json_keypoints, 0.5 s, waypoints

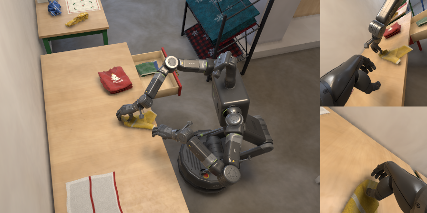R 701 9 826, 17 -1 -99, 98 -8 17, 39, tips 15 20 124, 21 74 125, 4 74 125, -13 74 122, -27 77 109. L 487 204 923, 24 -19 -95, -75 59 -31, 39, tips 15 -20 124, 21 -74 125, 4 -74 125, -13 -75 122, -28 -77 109. Base. Camera 671 1126 2383, -11 -61 -78, -99 10 6
{"right": {"points": [680.7, 9.9, 944.5, 672.1, 10.8, 821.2, 730.4, 6.2, 831.4], "thumb": [14.5, 19.8, 124.2], "index": [21.3, 73.9, 125.4], "middle": [3.6, 74.4, 125.3], "ring": [-12.8, 74.4, 121.8], "little": [-27.2, 77.0, 109.5]}, "left": {"points": [458.4, 227.2, 1036.8, 465.1, 221.9, 913.4, 509.4, 186.7, 931.7], "thumb": [14.6, -19.8, 124.3], "index": [21.1, -74.2, 125.3], "middle": [4.1, -74.3, 125.1], "ring": [-12.7, -75.1, 121.6], "little": [-27.8, -76.6, 109.4]}, "base": [0.0, 0.0, 0.000]}

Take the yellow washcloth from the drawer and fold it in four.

{"right": {"points": [649.4, -52.8, 1033.8, 653.2, -51.3, 910.2, 709.5, -39.9, 926.5], "thumb": [14.7, 20.1, 124.2], "index": [21.3, 73.2, 125.4], "middle": [3.6, 73.5, 125.3], "ring": [-12.8, 73.7, 121.8], "little": [-27.2, 76.1, 109.5]}, "left": {"points": [458.4, 227.2, 1036.8, 465.0, 222.0, 913.4, 509.5, 186.6, 931.8], "thumb": [14.8, -19.5, 124.3], "index": [21.1, -74.3, 125.3], "middle": [4.2, -74.3, 125.1], "ring": [-12.7, -75.1, 121.5], "little": [-27.8, -76.8, 109.4]}, "base": [0.0, -0.1, 0.000]}
